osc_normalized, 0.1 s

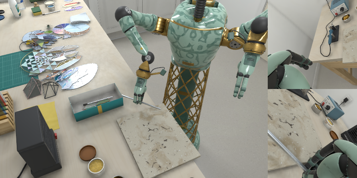R 417 -155 52, 0 1 -100, 99 -14 0, 1, tips 12 33 105, 17 46 106, 4 47 105. L 416 203 266, 0 0 -100, -100 0 0, 81, tips 13 10 103, 18 -89 104, 3 -89 105. Camera 1049 79 791, -66 -27 -70, -36 93 -3

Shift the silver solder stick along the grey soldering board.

[0.020, 0.051, 0.005, 0.001, 0.002, 0.042, 1.00, 0.000, 0.000, 0.000, 0.000, 0.000, 0.000, 0.000, 0.000, 0.000, -0.001, -0.003, 0.001, 0.000, 0.000, 0.000, -1.00, 0.000, 0.000, 0.000, 0.000, 0.000, 0.000, 0.000, 0.000, 0.000]
